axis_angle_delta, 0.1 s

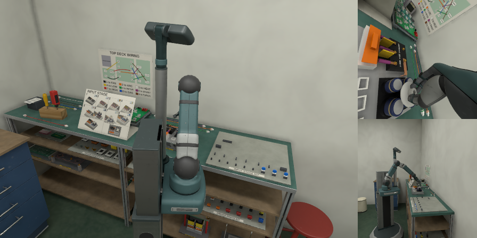R 70 586 137, 26 9 -96, -32 95 0, 12, tips 15 29 125, 24 56 126, 6 55 125. Base. Camera 2 -777 867, 2 89 -45, 100 0 4

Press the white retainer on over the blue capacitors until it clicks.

position: -0.1 0.0 -0.1; rotation: 0.91 0.41 -0.12 0.1; gripper: 0.0; thumb: 0.0 0.9 -0.2; index: -0.2 -0.5 -0.2; middle: 0.0 -0.3 -0.1
base: 0.0 0.0 0.0
